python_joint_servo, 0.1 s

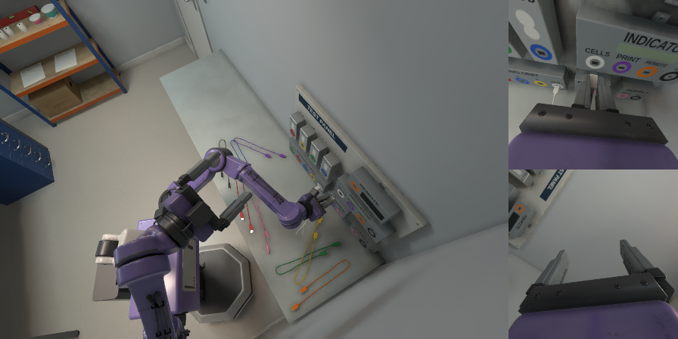R joints 157 1 104 32 89 82 -148, 407 62 785, 71 69 -16, -43 60 68, 94. L joints 124 23 62 85 37 85 65, 701 159 259, 80 33 -51, 38 -92 0, 15. Torso joints 690. Base. Camera 484 -160 1235, -5 46 -89, 99 -11 -12
right.servo_j([2.743, 0.017, 1.819, 0.552, 1.560, 1.427, -2.577])
right.gripper.move(0.094)
left.servo_j([2.168, 0.399, 1.076, 1.477, 0.653, 1.484, 1.130])
left.gripper.move(0.015)
torso.move(0.690)
base.move(0.000, 0.000, 0.000)

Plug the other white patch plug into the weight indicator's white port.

right.servo_j([2.742, 0.016, 1.819, 0.550, 1.560, 1.427, -2.579])
left.servo_j([2.140, 0.389, 1.074, 1.423, 0.639, 1.445, 1.128])
left.gripper.move(0.000)
